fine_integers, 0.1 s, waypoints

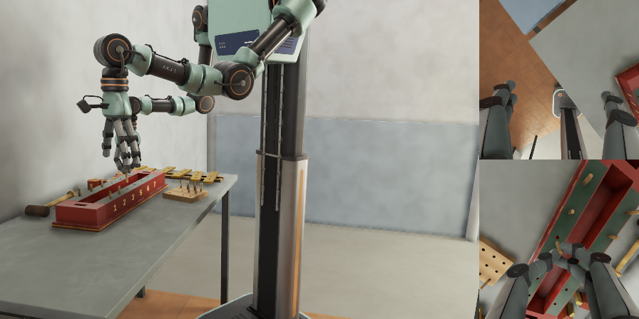R 389 -307 907, 9 2 -100, 94 -34 7, 0, tips 0 -6 144, 12 9 147, -12 1 144. L 602 154 1054, 0 0 -100, 0 -100 0, 126, tips 0 75 145, 12 -74 147, -12 -74 147. Base. Camera 923 969 1222, -63 -75 -20, -77 64 2
38914,-30742,90689,25485,17806,1298,0,0,-635,14424,1151,918,14668,-1152,82,14380,60155,15409,105443,-31404,-16,37,12610,0,7514,14544,1151,-7408,14653,-1152,-7408,14653,0,0,0

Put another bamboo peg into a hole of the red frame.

38956,-30825,89843,25432,17784,1343,16,0,678,13754,1151,-668,13971,-1152,-467,14133,60086,15403,105486,-31414,-14,17,12610,0,7516,14543,1152,-7410,14652,-1152,-7410,14652,-32,25,4
